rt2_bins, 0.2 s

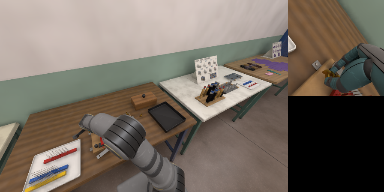R 509 257 64, 0 0 -100, 98 19 0, 3, tips 13 28 104, 14 51 105, 6 37 54. Base. Head -26 38. Camera 16 121 651, 70 -35 -62, -45 -90 0

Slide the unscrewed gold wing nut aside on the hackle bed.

0 128 128 116 127 128 127 255 128 128 128 128 128 128 128 128 128 128 128 128 128 128
